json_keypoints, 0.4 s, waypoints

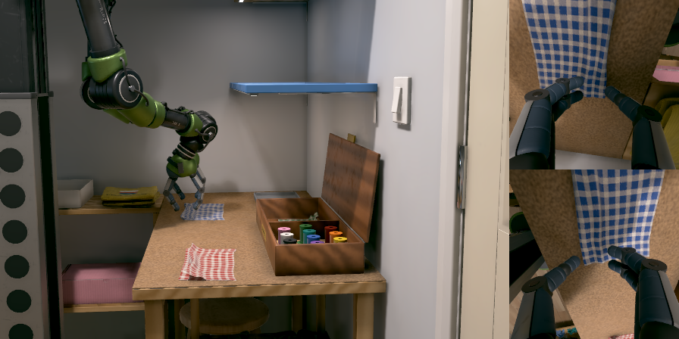R 313 112 42, 10 -1 -100, 99 -5 10, 40, tips 0 -29 145, 12 28 147, -12 28 147. L 320 299 42, 10 -1 -100, -99 5 -10, 31, tips 0 24 146, 12 -24 146, -12 -23 147. Base. Camera 364 -1769 410, 8 99 -14, 100 -8 -1
{"right": {"points": [301.6, 112.6, 161.8, 283.3, 113.3, 39.4, 343.0, 110.5, 45.2], "thumb": [0.0, -29.3, 145.4], "index": [11.5, 27.7, 146.7], "middle": [-11.5, 28.0, 146.8]}, "left": {"points": [308.4, 299.8, 161.3, 294.7, 300.2, 39.4, 345.0, 297.9, 44.2], "thumb": [0.0, 24.3, 145.7], "index": [11.5, -23.6, 146.4], "middle": [-11.5, -23.2, 146.5]}, "base": [0.0, 0.0, 0.000]}

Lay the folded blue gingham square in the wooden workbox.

{"right": {"points": [303.6, 115.0, 152.4, 276.2, 116.5, 31.9, 335.9, 113.4, 33.1], "index": [11.5, 28.1, 146.6], "middle": [-11.5, 28.1, 146.8]}, "left": {"points": [311.3, 302.7, 151.9, 288.1, 303.9, 31.5, 338.4, 301.1, 32.3], "index": [11.5, -23.1, 146.3], "middle": [-11.5, -23.3, 146.4]}, "base": [0.0, 0.2, 0.000]}
